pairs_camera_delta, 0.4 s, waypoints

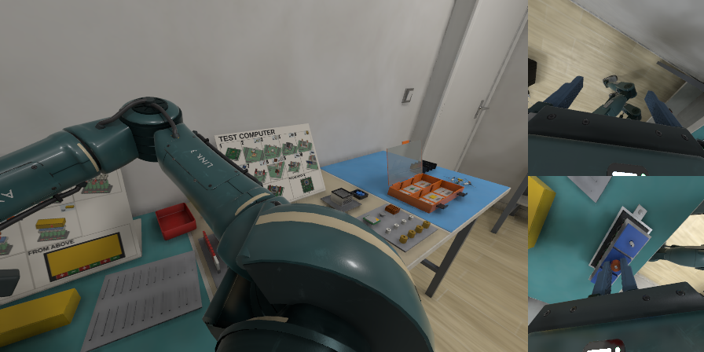R -333 271 215, 0 90 43, 97 10 -22, 17. L -233 493 -332, 0 90 43, -70 -31 64, 110. Base. Head -74 26. Camera 440, 0 -90 -44

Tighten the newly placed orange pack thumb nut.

R: position x=+0 y=+1 z=+0 rotation rx=+0.0 ry=-5.3 rz=-2.5 grip=+15 | L: position x=+0 y=+0 z=+0 | base forward=+0 left=+0 turn_left=+0.0 | head pan=+0.1 tilt=+0.0
